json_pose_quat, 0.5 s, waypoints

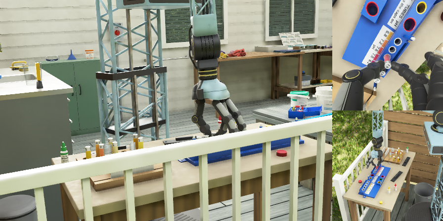R 577 -212 89, 7 2 -100, 98 20 7, 10, tips 0 -18 176, 30 95 176, 0 16 178, -30 96 176. Camera 1372 -1140 432, -72 66 -21, 68 73 -5
{"arm": {"position": [0.577, -0.212, 0.089], "rotation": [0.021, 0.631, 0.775, 0.028], "gripper": 0.010, "thumb": [0.000, -0.018, 0.176], "index": [0.030, 0.095, 0.176], "middle": [0.000, 0.016, 0.178], "ring": [-0.030, 0.096, 0.176]}}

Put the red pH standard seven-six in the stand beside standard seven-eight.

{"arm": {"position": [0.578, -0.211, 0.085], "gripper": 0.012, "thumb": [0.000, -0.019, 0.176], "middle": [0.000, 0.017, 0.178]}}
